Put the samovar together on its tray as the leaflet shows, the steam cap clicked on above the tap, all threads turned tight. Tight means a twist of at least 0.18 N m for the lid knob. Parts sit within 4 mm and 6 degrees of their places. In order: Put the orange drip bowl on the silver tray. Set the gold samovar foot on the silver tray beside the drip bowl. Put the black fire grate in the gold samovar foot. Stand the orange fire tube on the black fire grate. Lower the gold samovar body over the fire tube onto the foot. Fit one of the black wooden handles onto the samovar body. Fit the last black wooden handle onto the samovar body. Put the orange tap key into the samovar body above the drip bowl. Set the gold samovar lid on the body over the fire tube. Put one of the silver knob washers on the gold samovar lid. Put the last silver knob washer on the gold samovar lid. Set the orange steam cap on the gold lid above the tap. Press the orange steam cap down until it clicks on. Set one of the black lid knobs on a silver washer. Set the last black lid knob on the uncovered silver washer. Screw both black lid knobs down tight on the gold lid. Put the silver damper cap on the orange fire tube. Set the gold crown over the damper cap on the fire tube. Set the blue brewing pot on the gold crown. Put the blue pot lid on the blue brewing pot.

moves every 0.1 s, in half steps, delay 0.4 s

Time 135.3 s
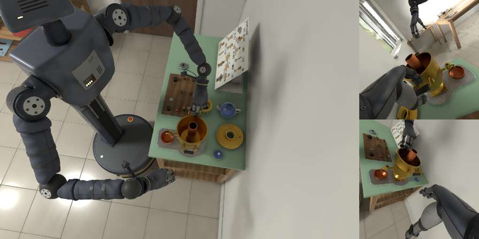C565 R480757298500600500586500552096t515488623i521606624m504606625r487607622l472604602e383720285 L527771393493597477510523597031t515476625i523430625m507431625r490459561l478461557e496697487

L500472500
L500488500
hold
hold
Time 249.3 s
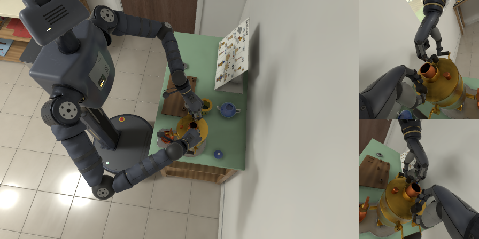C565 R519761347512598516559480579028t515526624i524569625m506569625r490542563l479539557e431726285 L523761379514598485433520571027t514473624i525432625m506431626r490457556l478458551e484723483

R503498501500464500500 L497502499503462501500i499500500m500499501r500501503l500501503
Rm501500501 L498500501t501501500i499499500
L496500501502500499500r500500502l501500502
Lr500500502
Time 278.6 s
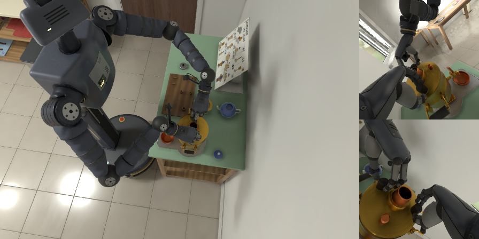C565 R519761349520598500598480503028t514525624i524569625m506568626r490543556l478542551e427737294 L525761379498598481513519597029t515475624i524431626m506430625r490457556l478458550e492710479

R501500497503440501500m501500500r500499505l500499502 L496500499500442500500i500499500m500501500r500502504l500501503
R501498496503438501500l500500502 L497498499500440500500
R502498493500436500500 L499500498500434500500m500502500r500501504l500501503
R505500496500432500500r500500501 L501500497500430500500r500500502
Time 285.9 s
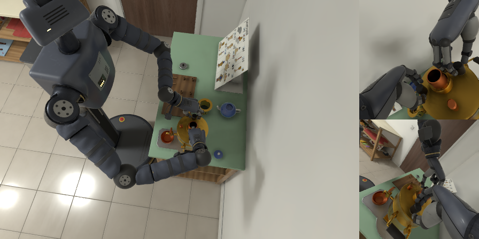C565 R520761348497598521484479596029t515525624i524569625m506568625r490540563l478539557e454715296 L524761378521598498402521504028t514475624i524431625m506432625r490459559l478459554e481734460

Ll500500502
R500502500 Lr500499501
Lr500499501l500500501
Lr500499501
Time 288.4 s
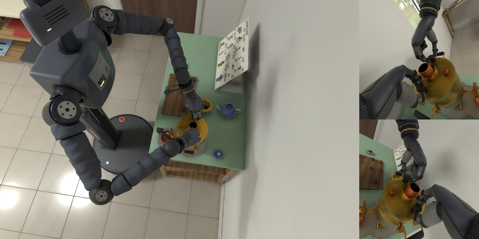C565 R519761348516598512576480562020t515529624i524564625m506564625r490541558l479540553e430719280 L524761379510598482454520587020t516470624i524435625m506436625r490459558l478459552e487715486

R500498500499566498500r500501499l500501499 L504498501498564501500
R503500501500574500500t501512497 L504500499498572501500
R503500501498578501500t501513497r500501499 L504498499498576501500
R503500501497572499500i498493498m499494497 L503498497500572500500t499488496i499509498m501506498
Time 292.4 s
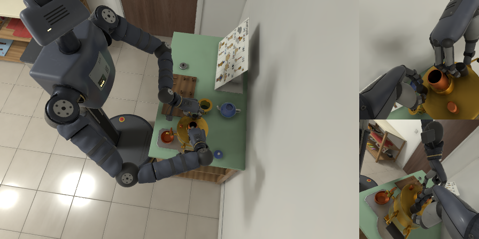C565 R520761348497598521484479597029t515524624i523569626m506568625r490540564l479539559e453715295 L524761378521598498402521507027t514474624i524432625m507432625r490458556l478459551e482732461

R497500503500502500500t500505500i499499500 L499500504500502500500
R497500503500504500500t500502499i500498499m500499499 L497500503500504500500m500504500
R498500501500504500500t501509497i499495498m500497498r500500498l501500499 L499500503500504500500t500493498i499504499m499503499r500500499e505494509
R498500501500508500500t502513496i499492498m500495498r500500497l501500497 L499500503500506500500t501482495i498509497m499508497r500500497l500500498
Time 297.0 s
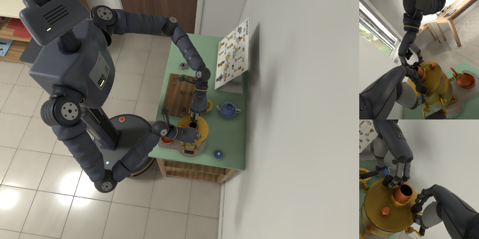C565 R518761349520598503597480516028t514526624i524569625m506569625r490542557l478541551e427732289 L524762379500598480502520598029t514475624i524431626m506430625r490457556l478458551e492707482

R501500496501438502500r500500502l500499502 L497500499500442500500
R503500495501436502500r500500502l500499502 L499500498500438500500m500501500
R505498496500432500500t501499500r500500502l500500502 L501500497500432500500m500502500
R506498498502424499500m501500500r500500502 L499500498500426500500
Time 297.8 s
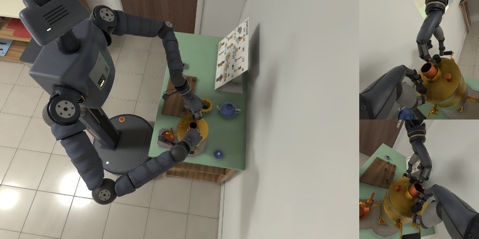C565 R519762348509598518543480588029t515525624i524569626m506569625r490540564l478539558e437716282 L524762379515598487424520562030t514475624i524431626m506431625r490457556l478458551e485722481

L500500500502484499500r500502506l501502505
R496500501498498501500m499500500 Lr500501505l500502504
Lr500500503l501502504
Lr500500502l500501504
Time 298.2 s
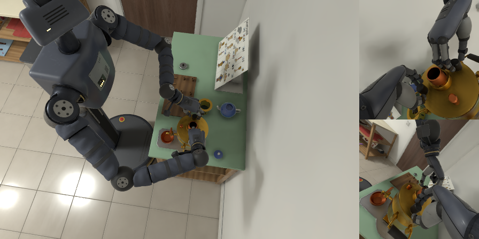C565 R520761348498598521491479597029t515525624i524569626m507569625r490540565l478539558e452715293 L524761379521598496404521516030t514475624i524431626m506431625r490458556l478458551e483731465

Rt500505500i500494500m500495500r500500501l501500501 Lt501495500i499506499m500504500r500501505l501500505
R499500503 L501500502
R497500503500502500500m501500500 L497500503500502500500i499505500m500504500
R496500501i499498499m500499499 L497500503i500501500m500501500
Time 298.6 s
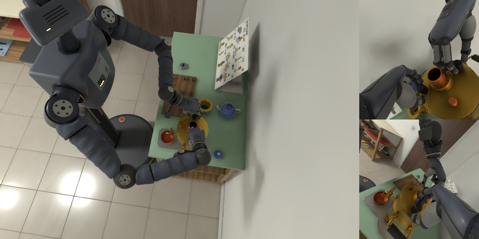C565 R519761348498598521490479597029t515525624i524569626m506568625r490540565l478539558e452715294 L524761379521598496404521515030t514475624i524431626m506431625r490459562l478461556e483731465

R498500501500504500500t501510497i499495498m500496498r500500498l500500499 L499500503500504500500t501487496i499506498m500505498r500499498l500500498
R500500500500508500500t502517495i498492497m500491497r500500497l500500497 L501500502500508500500t502477492i498511496m499509496r500500497
R500498500500518500500t502519494i499491497m500490497 L501500502500518500500t502477492i498512496m499510496l501500497
R497498499499544498500t503519494i498489497m500489496r500500497 L501498502500540500500t500486496i499510498m500507498r500500497l501499497
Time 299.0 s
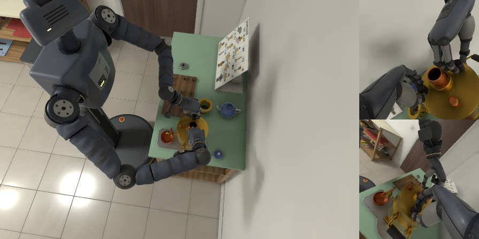C565 R519761348498598521491479597023t515528624i524565626m506566625r490540566l479539559e452715293 L524761379521598496404521516023t515472624i524434626m506435625r490460566l479461560e483731465

R496498499499566498500r500500497l501501497 L499498503500562500500r500500497
R494498500500576500500m499490496 L497498503500572500500t500484495i499511497m500507497l500500498
R494498500500576500500t502518494i499490497r500500497e438490453 L499498504500574500500t500483495m499508497r500500497l500500498e515442567
R496498501500572500500t502517495i499491498m499491497r500501497l500500498 L501498504500570500500l500500498
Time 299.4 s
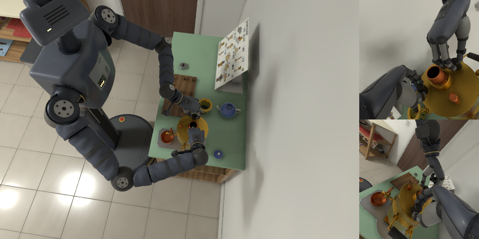C565 R519762348502598520508480598020t515530624i524564625m507565625r490540563l479539557e446717289 L524762379520598493407521532020t516470624i524434625m506436625r490460563l479460557e483729471

R496498501502568499500t502515496m500492497l500500498e457512485 L503498503499566503500t500485495i498510497m500507497r500499497l500499498
R496498501502564499500i498492498r500501497l500500498 L503498501499560503500
R496498501500560500500t502513496m500493497l500501498 L503498501498556501500t501486496i498509497m500506498r500499498l500499498
R499498503499558498500t502512497i498493498r500501498 L503498503500554500500r500499498l500499498
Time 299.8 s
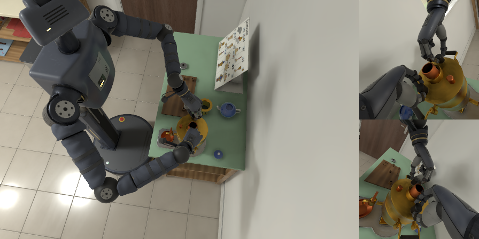C565 R519761348512598516558480579019t515530624i524564625m506565625r490540559l479540554e433716279 L523761379514598485436520574020t515470624i524435625m506436625r490460559l479460554e486718484

R501498502499558498500t502510497i499494498m500494498 L505498503500552500500
R500498500500558500500r500501499l500501500 L504498501500552500500r500499499
R500498500500560500500t501509497m500495498r499501499 L504500501498556501500e501528470
R503498501499568498500t501510497l500501500 L504500501498564501500
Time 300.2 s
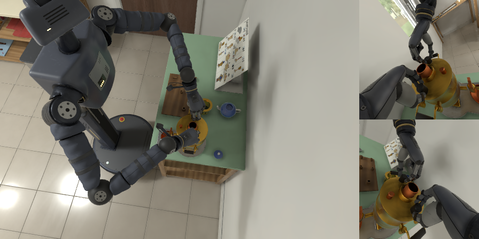C565 R518761349518598510586480546020t515530624i524564626m506565625r490541557l478541551e428722281 L524761379506598481473520594020t515470624i524434625m506435625r490459557l478459552e491706486

R503500501497574499500t501512497m500494498 L502500499500570500500
R503500501497576499500t501515496i498493498m500493498 L503500497500574500500t500488496r499499499
R503500501498566501500i498492498 L503500497498562501500t500491497i499508498m500505498
R502498499500536500500 L501498497498534501500
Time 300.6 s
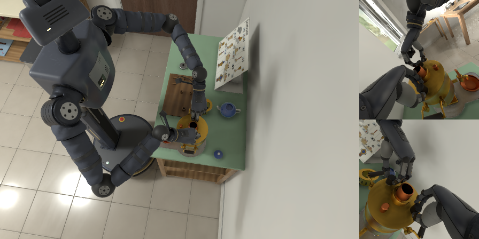C565 R519761349520598501598480503020t516529624i524564625m506564625r490543556l478542551e428734291 L524761379497598480514520597020t515470624i524434625m506435625r490458556l478458551e493708479

Ri499493498 L498498501t500489497r500499500
R497498499497502499500t503514496i499494498m499494497 L496498501502502499500t500487497i499509498
Rt503513497 Lt500484495i499511497m500507497
Rt503512497i499495499m499495498 Lt501482495i498512497m500508497
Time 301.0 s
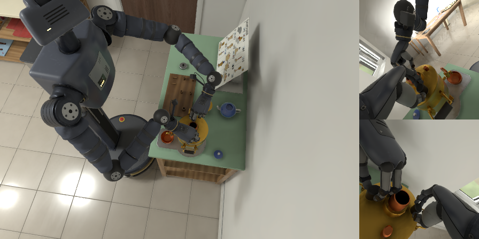C565 R519761349519598493590480461020t514529624i524563625m506564625r489543556l478542551e433742306 L525762379489598482551522583020t515471624i524434625m506436625r490457556l478458551e496709465

Lt501482494
R500500500500498500500t501506498i499497499m500498499 Lt500491498i499506499m500504499
R498500501t499500500i500500499m501500500 L499500503500498500500t500501500i501500500m500500501
R496500501500494500500t500498500i500501500m500502500 L497500503500494500500t500502500i501499500m500498500
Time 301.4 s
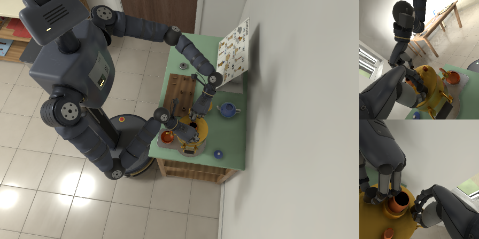C565 R519761349519598491589479460020t515529624i524563625m506564625r489543556l478542551e433742306 L525761379489598482552521583020t515470624i524435625m506436625r490457556l478458551e496709465

R496500501500490500500t500497500i500503500m500503500 L497500503500490500500t500503500i500497500m500497500
R497500499500472500500m500503500 L496502501500472500500m500498499
R497500497500442500500 L496502501499446498500
R497500497500426500500i500502500r500499501l500499501 L494500502499432498500m500499500e482492580
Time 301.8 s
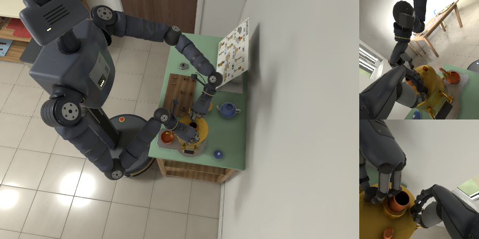C565 R519761349519598492590479462023t515527624i525565625m506565625r489543556l478542551e433742305 L525761379489598482550521584023t515472624i524433626m506435626r490457556l478458551e496709466

R499498496500428500500m500501500r500498503 L494498502500432500500
R499500496503432501500 L496498499500436500500
R501500497503438501500l501500501 L497500499498440501500m500501499e492484534
R501498497502442499500r500500501l501500501 L496500499498446501500e487510523
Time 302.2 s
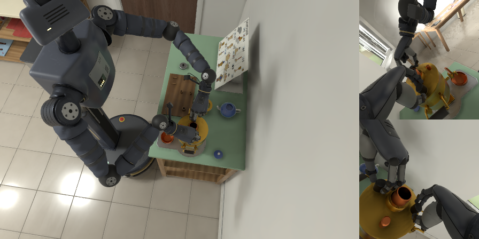C565 R518762349521598498598479497028t515525624i525568625m506568625r489542556l478542551e428736294 L524762379496598480519520596027t515473624i524431626m506432625r490457556l478458551e493709478

R501498497502442499500l501500501 L496498499500448500500
R501500497500440500500l500500501 L497498499500442500500
R503500497500436500500 L500500500500438500500m500502500
R504498499502450499500 L500500500500432500500
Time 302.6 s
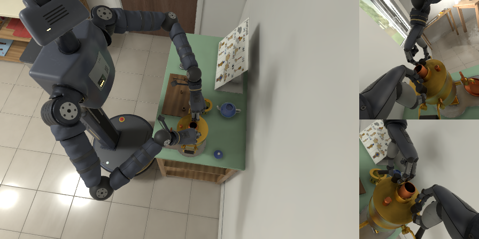C565 R518762348519598508589480541029t515525624i525569625m506569625r490541559l478541552e427725282 L523762379505598480476521595027t515473624i524431626m506431625r490457556l478458551e491707486

R504496501502474499500 L501500497500426500500m500503500
R500498500r500500501l501499501 L501498497499438498500
Ri499500500r500500503l501498503 L499498498499468498500m500501500
Rr500500504l501499504 Lm500499500
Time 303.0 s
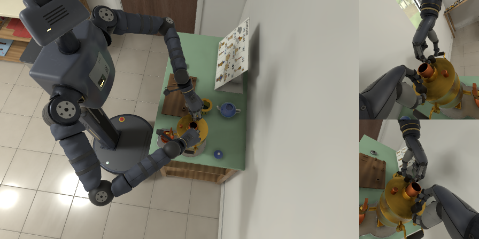C565 R519762348514598514566480572029t515525624i525569625m506569625r490541559l478541553e431717279 L523762379512598484442520579027t515473624i524431626m506431625r490457556l478458551e487715486

Rl501499504 Lr500501501l500500501
Rr500500502l500500502
Rr500500502l500500501 Lt500501500r500502503l501502502
Rl500500501 Lm500499500r500502506l500501502
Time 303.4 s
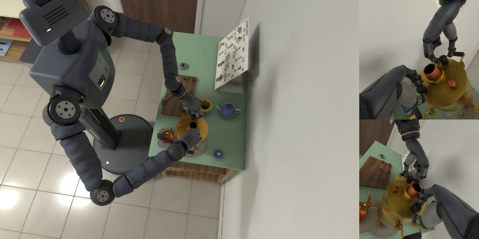C565 R519761348513598516561479576029t515525624i524569625m506569625r490541561l478540555e432716279 L523761379517598488419521554026t515473624i524431626m506433625r490457556l478458551e484725479

R498498501r500500502 L499500498l501502505
Rl501500501 Lt500501500l500500504
Lr500500502
Lr500500502l500500502
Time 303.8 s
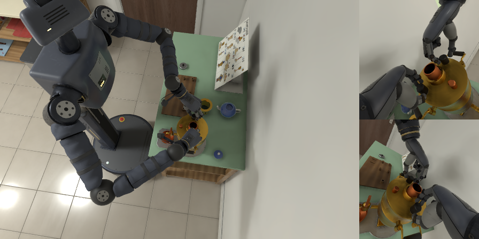C565 R519761348513598516561479576029t515525624i524569625m506569625r490541564l478539558e432716279 L523761379517598488419521555027t515474624i524431626m506432625r490459558l478459553e484725479

Lr500500502
Rt500503500i500495500m501496500 Lt501497500i500506499m501503500r500500503l501501502
Rt500504500m501495500 L499500503t501496500i500507499m501504500l501501502
R499500503i500495500 Lm500504500
R499500503t500501501i500498500m500499500 Lt500499500i499500500m500504500
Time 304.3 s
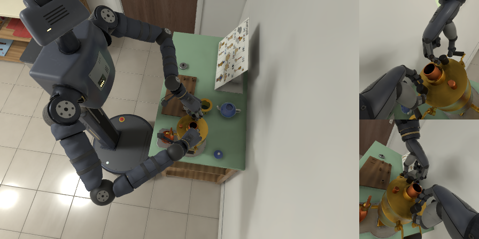C565 R519761348513598516561479576029t515525624i524569625m506569625r490541566l479539559e432716279 L523761379517598488419521555029t514475624i524431626m506431625r490460564l478460558e484725478

Rt501508498i499495498m499496498r500500499 Lt500491498i499506499m500504499r500500499l500500499
Rt502517495i499491497m499492497r500500497l500500497 L499500503500502500500t502479493i498512496m500508496r500500497l500500497
Rt502520493i498489496m499490496 L501500502500504500500t502478493i498513496m499509496l501500497
Rt502517494i499490497m500492496r500500497l501500497 L500500500500512500500t501482494i498512496m499508496r500500497
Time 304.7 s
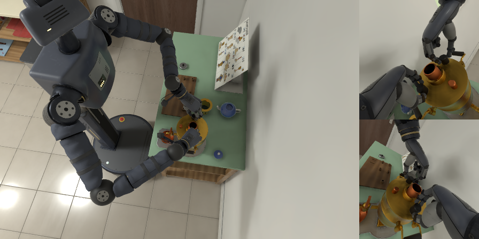C565 R519761348513598516561479576023t515527624i524566626m507565626r490541566l479539559e432716279 L523761379517598488419521555023t515473624i524435626m506435625r490460566l479461560e484725479

R500498500t502517495i498489497m500491497r500500497l501501498 L502498499500522500500t501481494i498513496m499509497r500500497l501499497
R501500497t502516495l501501498 L502500499500526500500m500509497
Rr500500497l500500498 L502500499500524500500t501482494r500500497
Rt501516495i499490497m500492497l500500498 L500500500499516498500t501481494r500500497l500500498
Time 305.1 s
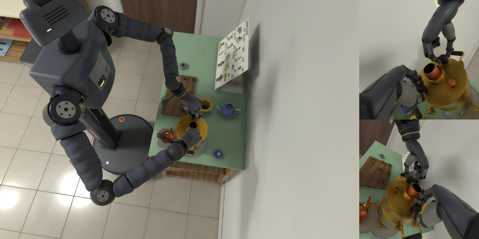C565 R519761348513598516561479576020t515530624i524565625m506564625r490541563l479539556e432716279 L523762379517598487421521558020t515470624i524435625m506436625r490460563l479461557e484725480

Rt501515496i499491498m500493498r500501497l500500498 Lt500479493i497514496m500509496l500500498
Rt501514496l500501498 Lt500477492i497515495m500510496r500499497l500500498
Rt501513497i498492498m500494498r500501498l500501498 Lt500476492l500499498
Rt500511497i499493498r500501498 L500500500500502500500t500478492
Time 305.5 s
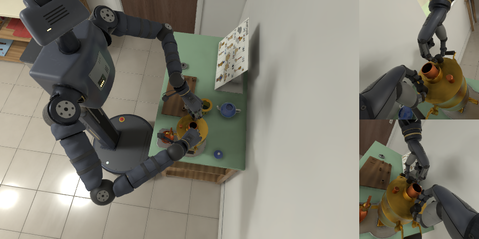C565 R519761348513598516561479576020t515529624i524564625m506564625r490540560l479540554e432716279 L524762379514598485431521570019t516470624i524436625m506437625r490460560l479460554e485722482

Rt500510497m500495498l500501499 L500500500500512500500i498514495m500509496r500499499
Rt500509497i499494498r500501499 L500502500500524500500t499480493l500499499
Rt500509498m500496499r500501499 L500502500500528500500t499481494i498513496m500508497r499499499
L500500500500526500500t499482494r499499499
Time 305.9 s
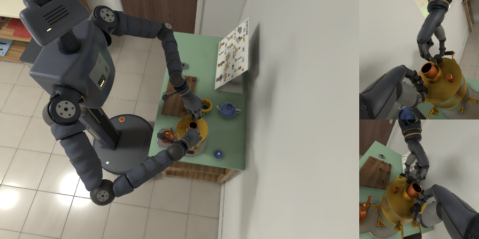C565 R519761348513598516561479576020t515529624i524565626m507564625r490542557l478541551e432716279 L524762379515598485433521571019t516470624i524435626m506437625r490459557l479459552e485721483

Rt500512497i499493498m499495498 L500500500500516500500r499498499
Rt500513497
Rt500512497
Rm500495498 Lt498483495
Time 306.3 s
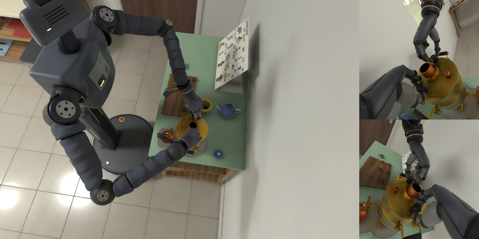C565 R519761348513598516561479576021t515529624i524564625m507564625r490543556l478542551e432716279 L524762379512598483446521582019t516470624i524435626m506436625r490458556l478458551e487716485

L499502498500502500500
L499502498500512500500
L500502500500524500500
Rt500510497 L500502500500528500500
L500502500500526500500t497483494i498512496m501507497
L500500500500518500500
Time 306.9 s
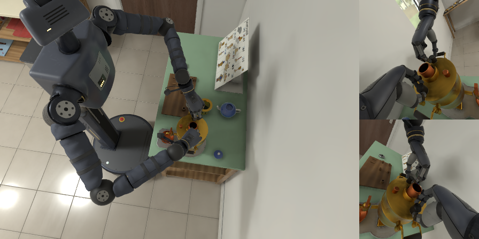C565 R519761348513598516561479576020t515529624i524565625m506564625r490543556l478542551e432716279 L524762379511598482449521583019t516470624i524435626m506437625r489457556l478458551e487715486

hold
Rt500512497
Lt497481494i498513496
L498502501500502500500m500508497
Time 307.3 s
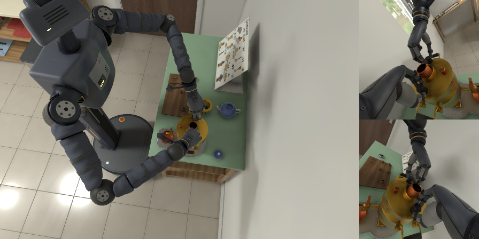C565 R519761348513598516561479576020t515529624i524564625m506564625r490543556l478542551e432716279 L524762379508598481466521592019t516470624i524435626m506437625r489457556l478458551e490709486

L498502501500510500500
L500502500500520500500e510478497
L500502500500524500500
L500500500500522500500
L500500500500514500500
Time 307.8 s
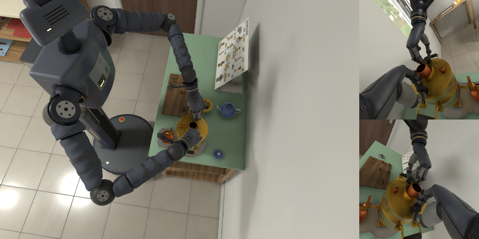C565 R519761348513598516561479576020t515529624i524565625m506564625r490543556l478542551e432716279 L524762379507598481467521592019t516470624i524435626m506437625r489457556l478458551e490709486

hold
L498502501500494500500
L497502499500488500500t497483494m500507497
L497500499500492500500
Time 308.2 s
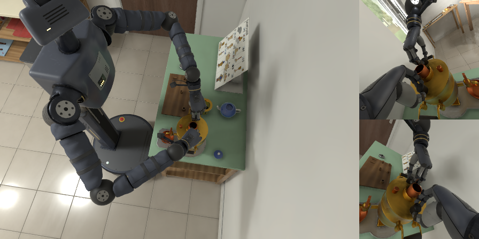C565 R519761348513598516561479576020t515529624i524565625m506564625r490543556l478542551e432716279 L524762379504598480482521596019t516470624i524435626m506437625r489457556l478458551e492705485

hold
hold
L500500500499508498500
L500500500500518500500
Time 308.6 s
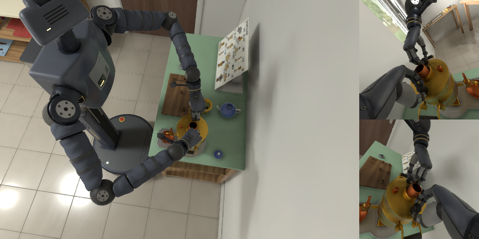C565 R519761348513598516561479576020t515529624i524565625m506564625r490543556l478542551e432716279 L524762379505598480477520595019t515470624i524435626m506437625r489457556l478458551e492705485

L500500500500522500500
Rt499512497 L500500500498522501500
hold
Le504494499
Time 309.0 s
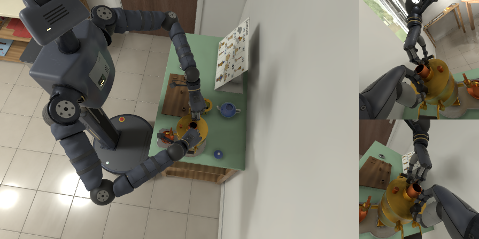C565 R519761348513598516561479576020t515529624i524565625m506564625r490543556l478542551e432716279 L524762379504598480481521596019t515470624i524435626m506437625r489457556l478458551e492705485

L498500501502494499500t497481494i498514496
L497500499502488499500
L498500501499490498500
hold
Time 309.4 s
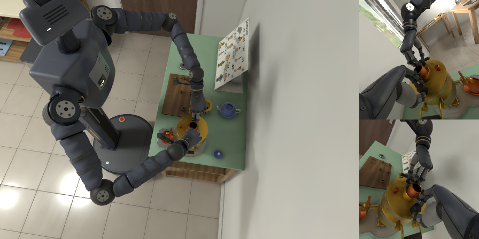C565 R519761348513598516561479576020t515529624i524564625m506564625r490543556l478542551e432716279 L524762379501598479491521597019t515470624i524435626m506437624r489457556l478458551e492706484

Lt498483494
hold
Rt499513496i498492498m500494498 Lt498484495m501506498
Rt500521493i498488496m500490496 Li498513495
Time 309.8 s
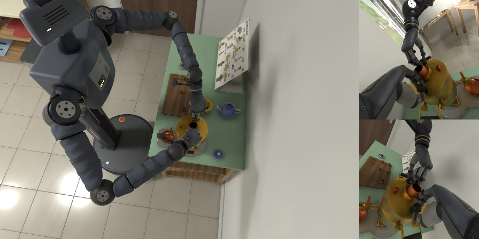C565 R519761348513598516561479576020t515529624i524565625m506564625r490543556l478542551e432716279 L524762379503598479485521597019t514470624i524435626m506437625r489457556l478458551e493704485

R499502498500502500500t500522492i498487496
R499502498500512500500t501523492i498486496m500489496
R500502500500522500500
R498500501500526500500 Lt498482494i497514495m500507497
R500500500500526500500t502521493i497487496
R500502500500516500500t503519494i497488497m499489496 Li497515495
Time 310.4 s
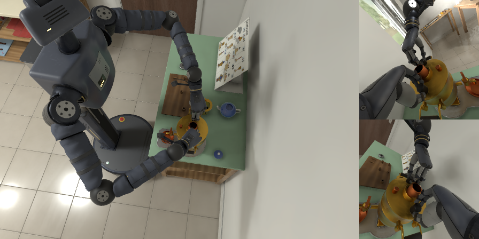C565 R519761348514598515564479574019t514530624i525564625m507564625r490543556l478542551e432716279 L524762379503598479485521597019t515470624i525435625m506437625r489457556l478458551e493704485

R499500498500506500500t504518494i497490497m499490496 Lt498481494
Rt505517495 Lm500508497
R501502497t505516496m500491497
R501502497500502500500t505515496i498491497
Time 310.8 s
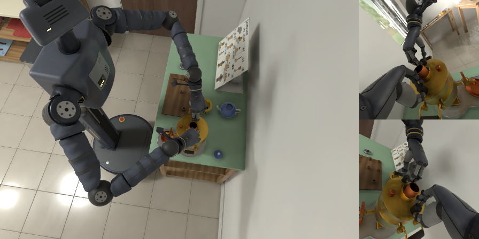C565 R519761348516598513575479563019t512530623i524563625m507564625r490543556l478542551e430717278 L524762379504598479485521597019t514470624i524435625m506437625r489457556l478458551e493704485

R500502500500512500500m500492497
R500502500500522500500
R498502501500528500500
R498502501500526500500t505515496
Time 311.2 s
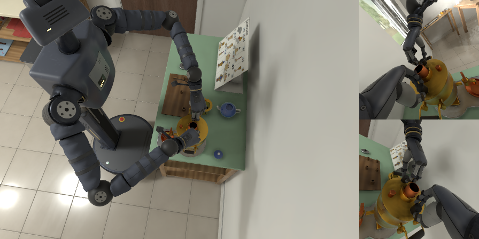C565 R519761348516598513576479561019t513530624i524564626m507564626r490543556l478542551e430718279 L524762379504598479485521597019t514469624i524435625m506437625r489457556l478458551e493704485

R500502500500516500500
hold
hold
R500502500500512500500
